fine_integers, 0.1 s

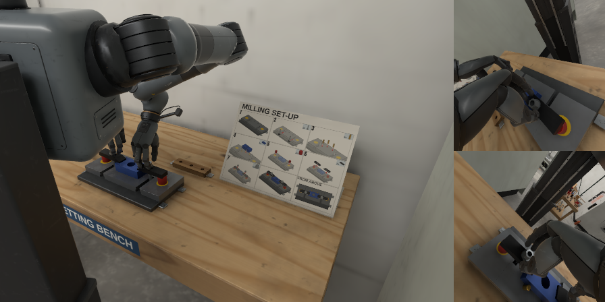R 382 -75 110, 0 0 -100, -98 20 -1, 34, tips 17 22 124, 26 71 124, 6 72 125, -13 40 67. L 450 88 111, 0 -1 -100, 72 69 0, 33, tips 16 -22 123, 26 -71 124, 6 -72 125, -13 -40 67. Base. Camera -446 -421 637, 87 9 -49, 11 -99 2
38181,-7482,11011,-19872,24309,-85,3363,1716,2154,12358,2573,7111,12438,560,7222,12498,-1310,4016,6660,45045,8773,11081,12279,28840,-80,3330,1650,-2179,12335,2576,-7144,12447,560,-7174,12474,-1310,-4016,6653,0,0,0

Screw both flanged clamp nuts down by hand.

38162,-7460,11008,-19853,24339,-105,2887,1716,2554,12358,2573,6811,12438,560,6722,12398,-1326,4066,6636,45019,8807,11057,12323,28821,-96,2936,1650,-2479,12335,2576,-6844,12447,560,-6775,12474,-1330,-4007,6586,1,0,2
